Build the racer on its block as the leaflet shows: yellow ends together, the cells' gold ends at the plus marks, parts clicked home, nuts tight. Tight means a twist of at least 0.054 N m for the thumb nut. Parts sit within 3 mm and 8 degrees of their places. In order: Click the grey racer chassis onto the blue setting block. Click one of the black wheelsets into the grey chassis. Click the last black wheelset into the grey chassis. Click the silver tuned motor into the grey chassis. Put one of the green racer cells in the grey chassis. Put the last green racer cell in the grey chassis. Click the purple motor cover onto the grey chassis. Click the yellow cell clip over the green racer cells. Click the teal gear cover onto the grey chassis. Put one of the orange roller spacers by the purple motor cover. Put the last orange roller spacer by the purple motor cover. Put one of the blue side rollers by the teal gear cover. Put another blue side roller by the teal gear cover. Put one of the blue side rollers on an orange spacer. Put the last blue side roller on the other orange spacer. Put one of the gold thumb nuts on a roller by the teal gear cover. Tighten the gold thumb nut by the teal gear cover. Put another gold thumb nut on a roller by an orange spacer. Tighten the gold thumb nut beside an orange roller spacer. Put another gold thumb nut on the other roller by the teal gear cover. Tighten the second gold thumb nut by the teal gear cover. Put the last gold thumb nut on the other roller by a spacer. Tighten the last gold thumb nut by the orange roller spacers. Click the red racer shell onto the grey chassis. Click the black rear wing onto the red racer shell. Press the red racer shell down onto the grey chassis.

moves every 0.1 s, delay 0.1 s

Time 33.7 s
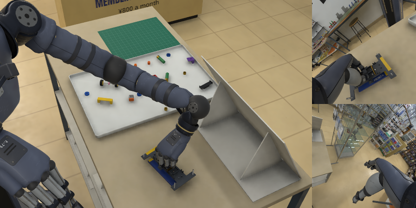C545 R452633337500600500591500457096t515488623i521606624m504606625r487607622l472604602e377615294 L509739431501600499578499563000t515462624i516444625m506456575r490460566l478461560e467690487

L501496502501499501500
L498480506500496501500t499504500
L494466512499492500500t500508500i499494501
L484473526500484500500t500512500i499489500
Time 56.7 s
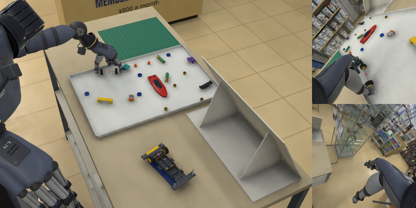C545 R453633337500600500590500457096t515488623i521606624m504606625r487607622l472604602e377615294 L451745554500600500400500493058t515503624i515404625m506456574r490460566l478460559e359691514

Li500506500
Lt500494500i500505500
Lt500494500i500506500
Lt500494500i500506500
Lt500498500i500501500
Lt500485500i501515500m500500499r500500499
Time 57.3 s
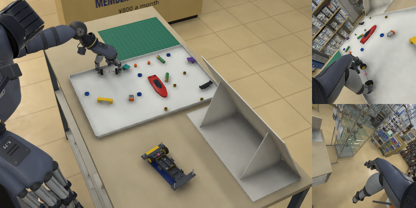C545 R453633337500600500590500457096t515488623i521606624m504606625r487607622l472604602e377615294 L451745554500600500400500493047t515495624i515411625m506456574r490460566l478460559e359691514

Lt501469497i502530497m500500497r500500497l501500498
Lt503457492i504542492
Lm500500497r500500497l501499497
Lt503458491i504542491m500500497r500500497
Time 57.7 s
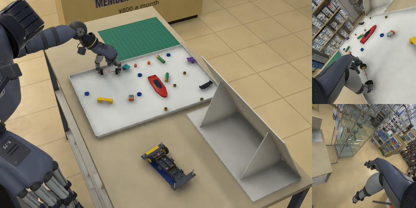C545 R453633337500600500590500457096t515488623i521606624m504606625r487607622l472604602e377615294 L451745554500600500400500493044t515493624i515413625m506456571r490460563l479460557e359691514

Lt504458491m500500497l500500498
Lm500500497r500500497l500500498
L500498500
L500490500m500500497r500499497l500499498
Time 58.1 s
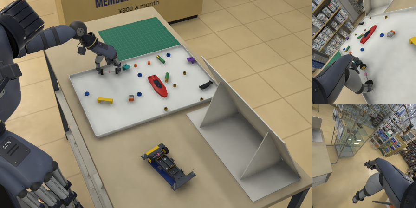C545 R453633337500600500590500457096t515488623i521606624m504606625r487607622l472604602e377615294 L451744554500600500400500493043t515493625i514413625m506456568r490460560l479460554e359691514

L501481498
L506473488500499500500m500500497l500499498
L512469476500497500500t502458491m500500497r499499499l500499498
L517471465500495500500
